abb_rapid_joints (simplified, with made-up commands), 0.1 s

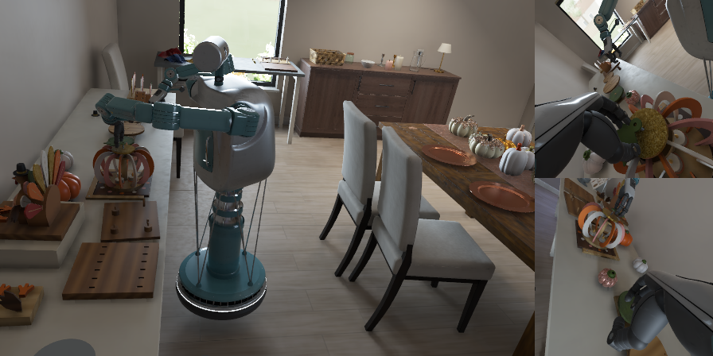R joints 82 145 -91 131 124 -45 -53, 198 -481 172, 0 0 -100, 93 37 0, 20, tips 17 22 106, 17 71 108, 6 44 74. L joints 108 3 -101 69 134 -58 -59, 472 -112 204, 1 -5 -100, 37 93 -4, 36, tips 16 -20 124, 24 -68 125, 6 -74 126. Torso joints 263. Base. Camera 829 1598 907, -49 -76 -43, -86 50 11
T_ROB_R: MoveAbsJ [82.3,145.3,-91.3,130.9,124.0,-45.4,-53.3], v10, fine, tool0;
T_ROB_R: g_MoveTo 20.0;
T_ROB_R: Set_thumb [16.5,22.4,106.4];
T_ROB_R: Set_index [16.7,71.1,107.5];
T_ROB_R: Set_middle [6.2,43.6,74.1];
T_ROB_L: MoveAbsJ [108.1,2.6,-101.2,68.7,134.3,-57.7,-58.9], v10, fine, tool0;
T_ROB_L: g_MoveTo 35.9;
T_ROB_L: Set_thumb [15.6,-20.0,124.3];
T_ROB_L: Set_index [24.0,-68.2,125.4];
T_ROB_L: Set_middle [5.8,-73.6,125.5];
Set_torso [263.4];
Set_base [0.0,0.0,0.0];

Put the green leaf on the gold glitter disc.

T_ROB_R: g_MoveTo 20.4;
T_ROB_R: Set_thumb [16.6,21.9,106.9];
T_ROB_R: Set_index [16.5,71.2,107.4];
T_ROB_R: Set_middle [6.2,43.7,74.2];
T_ROB_L: MoveAbsJ [107.3,2.8,-101.2,68.8,134.0,-57.4,-59.4], v40, fine, tool0;
T_ROB_L: g_MoveTo 21.2;
T_ROB_L: Set_thumb [16.1,-25.1,124.3];
T_ROB_L: Set_index [23.7,-66.7,125.2];
T_ROB_L: Set_middle [6.0,-68.7,124.4];
Set_base [0.1,0.1,0.0];
